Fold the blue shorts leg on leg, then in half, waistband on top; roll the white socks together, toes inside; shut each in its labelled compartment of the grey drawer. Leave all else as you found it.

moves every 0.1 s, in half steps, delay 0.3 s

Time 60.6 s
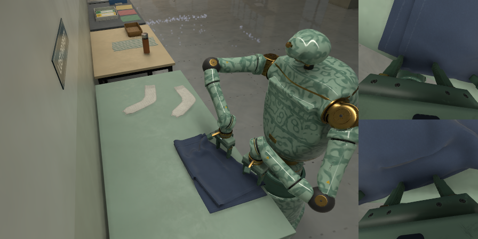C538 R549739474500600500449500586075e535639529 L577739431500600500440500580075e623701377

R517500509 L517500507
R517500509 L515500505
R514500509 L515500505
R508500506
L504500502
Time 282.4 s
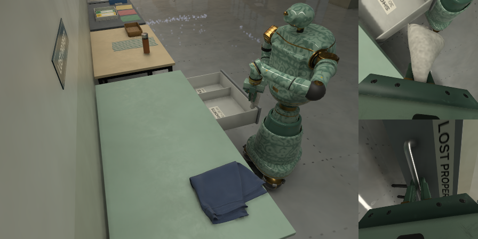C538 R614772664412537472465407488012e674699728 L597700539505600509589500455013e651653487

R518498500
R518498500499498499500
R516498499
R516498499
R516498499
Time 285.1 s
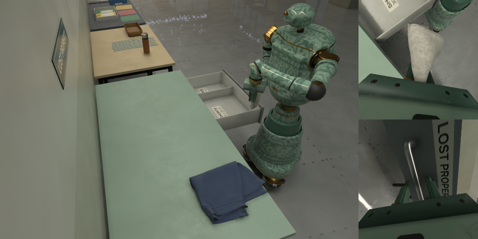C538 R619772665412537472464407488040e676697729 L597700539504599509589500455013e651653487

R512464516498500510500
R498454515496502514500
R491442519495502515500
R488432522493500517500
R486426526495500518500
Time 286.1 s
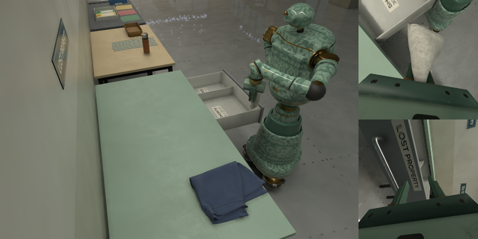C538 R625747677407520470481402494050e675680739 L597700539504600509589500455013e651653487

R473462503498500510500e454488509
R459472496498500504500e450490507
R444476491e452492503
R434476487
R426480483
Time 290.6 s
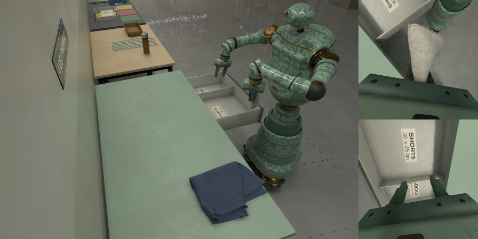C538 R565717643480598494413480455058e600682712 L597700539504599509589500455013e650653488

B502450449
B502447446
B503448447
B503452451
B502459458
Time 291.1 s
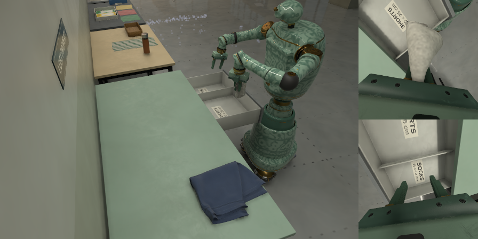C538 R563717680480598497407480468058e608682743 L580700573506599508582500443013e626653515

B501469469
B501482482
B502492492
B504493491
B508488482
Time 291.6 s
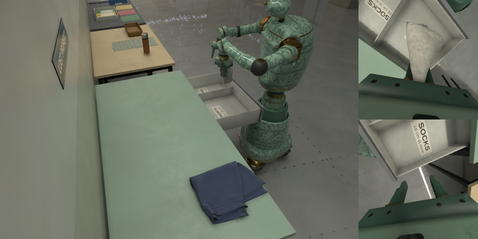C538 R569717725479598500403479484058e623682779 L567700617507600507571500430013e602653551

B512481472
B516474463
B519469456
B521465451
B522463448
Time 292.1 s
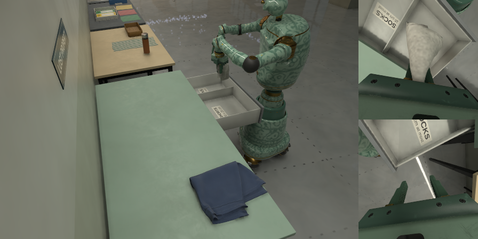C538 R570716738479598502403479491058e628682790 L561700630507599507567500426013e592653563

B522463448
B521464450
B519467454
B517472460
B513478469
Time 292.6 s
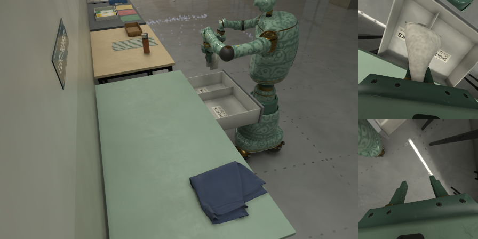C538 R576717778480598505403480509058e643682818 L547700674509599505552500414013e565653602

B509485479
B505492490
hold
hold
hold
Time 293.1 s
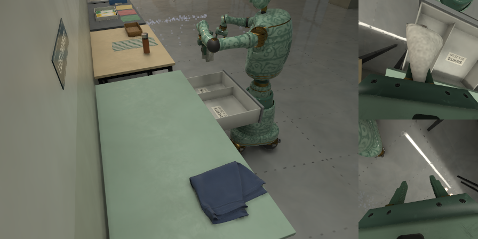C538 R585717805481598508405480522058e657682836 L543700705509600504540500408013e551653633

hold
hold
hold
hold
hold
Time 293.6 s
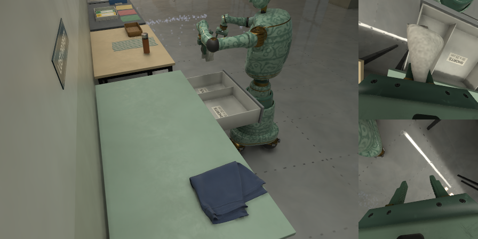C538 R586717807481598508405480523058e657682837 L543700708509599504539500408013e550653634

L506506497501508501500
L510514496501516501500
L512518495500520503500
L512520495501520504500
L513520496503520503500
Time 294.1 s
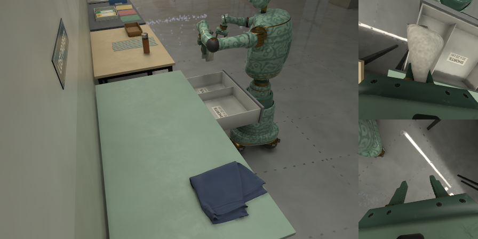C538 R586717807481598508405480523058e657682836 L543700708509600504538500408013e550654633

L514520495501522501500
L514520495501522501500
L514520495501522504500
L514520495501522504500
L514520495503522503500
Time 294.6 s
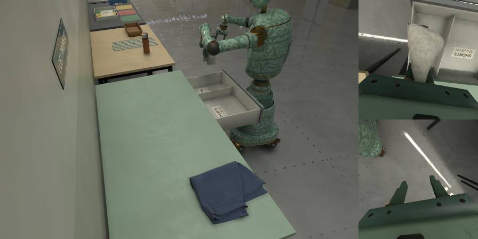C538 R586717807481598508405480523058e657682836 L546706706507600504521502402013e551659632

L514522495501524501500
L513522494501524504500
L514522495501524504500
L514522495503524503500
L514522495503526503500
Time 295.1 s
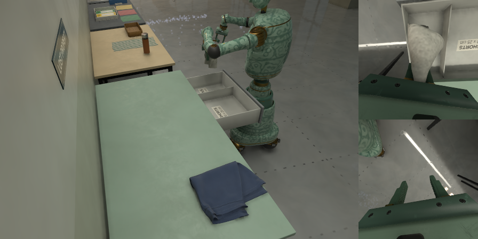C538 R586717807481598508405480523058e657682836 L550712705505600504497504400013e552664630

L516524494501526504500
L517524495500524503500
L516522494501524501500
L516524494503526503500
L514524495501526504500
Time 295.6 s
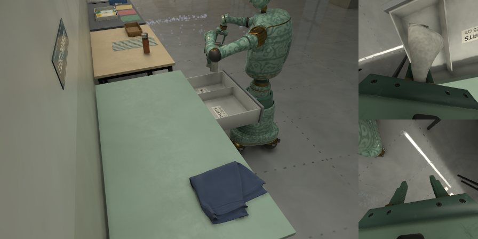C538 R586717807481598508405480523058e657682836 L554718704503600504476505403013e554669628

L516522497501526504500
L516522497503526503504
L516524494503526503500
L516524494501524504500
L514522495501524504500
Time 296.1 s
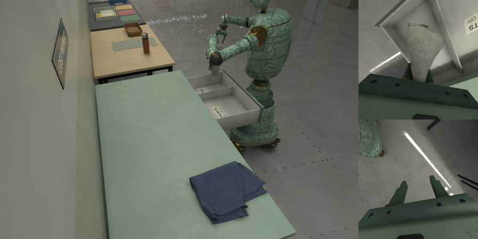C538 R586717807481598508405480523058e657682836 L558726702500600505451505413013e556675627

L514522495503524503500
L514522495503524503500
L514522495501524504500
L514522495500524503500
L516522497501524501500
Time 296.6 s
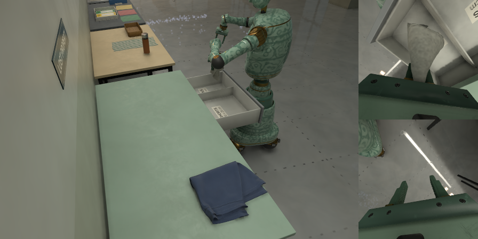C538 R586717807481598508405480523058e657682836 L562733701498600507432504427013e559680624

L516520497503524503500
L514520495503522503500
L513520494501522504500
L513520496501522504500
L513518496501520501500
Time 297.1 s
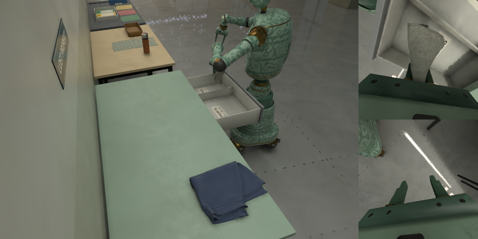C538 R586717807481598508405480523058e657682836 L566739700497600509417503444012e562685622

L513518496501520501500e515516492
L513518496503520503500
L510516496501518504500
L507508496
L504502499500504500500
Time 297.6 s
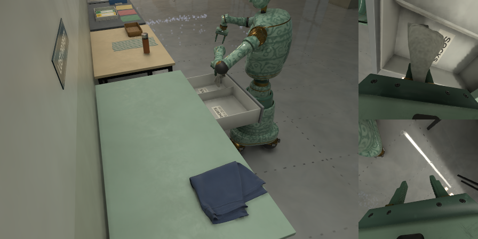C538 R586717807481598508405480523058e657682836 L570745699497599511408501461012e566689620

L500500500
hold
L500498500
hold
hold
